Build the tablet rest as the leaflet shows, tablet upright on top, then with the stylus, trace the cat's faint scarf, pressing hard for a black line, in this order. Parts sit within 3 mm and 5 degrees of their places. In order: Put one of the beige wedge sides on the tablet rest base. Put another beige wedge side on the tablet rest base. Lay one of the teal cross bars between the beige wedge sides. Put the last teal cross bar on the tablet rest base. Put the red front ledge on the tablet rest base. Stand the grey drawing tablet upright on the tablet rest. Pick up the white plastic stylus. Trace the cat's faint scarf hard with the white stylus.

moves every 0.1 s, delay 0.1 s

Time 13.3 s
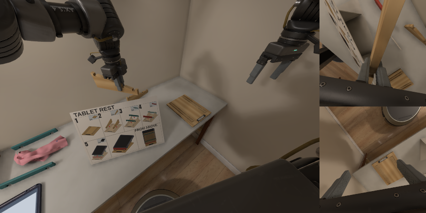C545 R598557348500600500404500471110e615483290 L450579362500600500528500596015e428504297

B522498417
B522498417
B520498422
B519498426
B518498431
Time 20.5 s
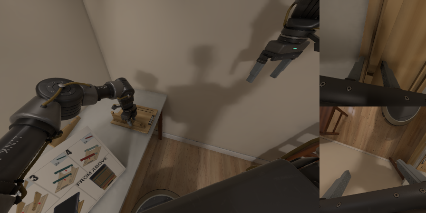C545 R598555348500600500404500471110e616483287 L450648363500600500528500596040e424553314

L487454495500499500503
L473455488500497500500
L460465482500495500504
L449477477500494500500
L445488476499494500500e446485478
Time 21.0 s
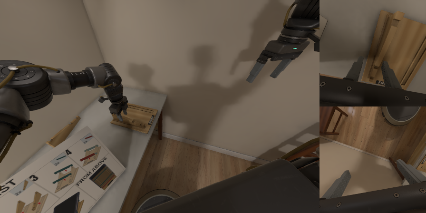C545 R598555348500600500404500471110e616483287 L438629358499600500524500597044e410539310

L444495475499494500500
L444497475499494500504
L444498473500494500500
L445499472500494500500
L446499470500493500500
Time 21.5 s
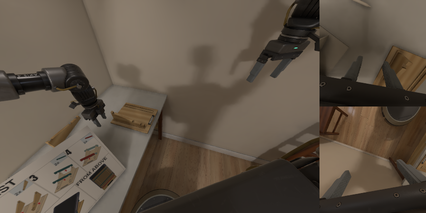C545 R598555348500600500404500471110e616483287 L411626345500600500513500599048e384535297

L448499468499493500504e460496465
L451499464499493500500e461497462
L453499461500494500500e462497458
L455498458500494500500
L457498456500493500504
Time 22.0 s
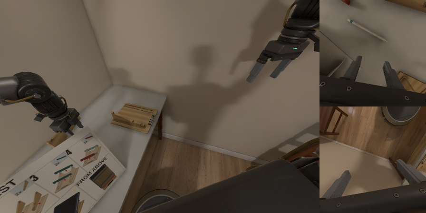C545 R598556348500600500404500471110e616483287 L386626327500600500502500600052e363534278

L459499454500493500500
L461499453500494500500
L462499452499494500500
L462498452499493500504
L463499454499494500500e483505448
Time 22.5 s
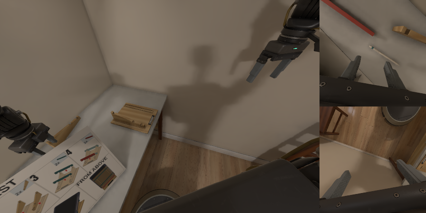C545 R598555348500600500404500471110e616483287 L367625304500600500491500600060e348536253

L466499458500494500500
L473499466500495500500
L481499475
L490500487499499501500
hold
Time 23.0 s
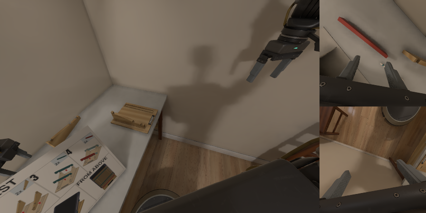C545 R598555348500600500404500471110e616483288 L353624287501600500483500599060e342540230

hold
hold
hold
B500500502
B501500508
